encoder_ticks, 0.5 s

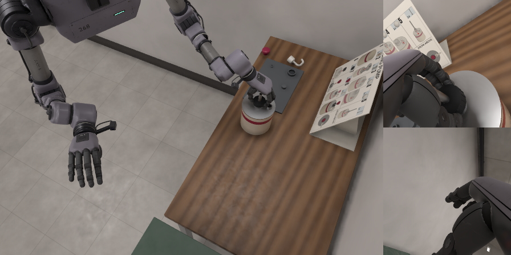R joints -7 9 136 152 36 -158, 524 -238 465, 83 -30 -46, 49 0 87, 96, tips 15 -12 123, 26 105 124, 5 106 125, -16 106 122, -40 102 103. L joints -13 20 107 -9 -68 52, 401 434 170, 0 0 -100, -75 -66 0, 42, tips 15 -18 124, 23 -74 125, 5 -75 125, -11 -40 61, -27 -38 56. Torso joints 607. Base. Camera 960 -143 1240, -48 22 -85, 51 86 -7
1974,2153,3593,3778,2455,248,96,15,-12,123,26,105,124,5,106,125,-16,106,122,-40,102,103,1905,2277,3261,1948,1270,2635,42,15,-18,124,23,-74,125,5,-75,125,-11,-40,61,-27,-38,56,607,0,0,2048

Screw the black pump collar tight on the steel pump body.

1974,2155,3593,3777,2456,249,96,15,-12,123,26,105,124,5,106,125,-16,106,122,-40,102,103,1832,2542,3268,2563,1516,1969,27,16,-37,120,22,-65,123,5,-64,122,-11,-41,57,-27,-39,52,607,0,0,2048
